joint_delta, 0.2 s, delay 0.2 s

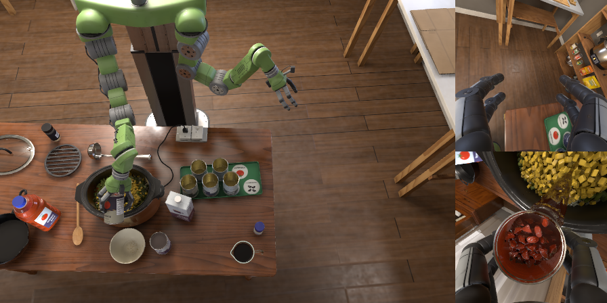R joints -17 46 20 61 111 123 31, 745 -111 258, 53 -31 -79, -24 84 -48, 58, tips 19 -38 147, 18 35 147, -18 38 146, -18 -40 146. L joints 69 -13 70 96 136 138 -118, 282 626 303, 37 60 -70, 92 -17 35, 91, tips 18 54 146, 18 -53 147, -18 -54 147, -18 54 146. Torso joints 624. Base. Camera 1158 315 1551, -45 1 -90, 2 100 1

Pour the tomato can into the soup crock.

R475399470626483313713485t500517497i500474494m500474494r500526495 L500500500501501500500499t500500500m500500500 B500500500
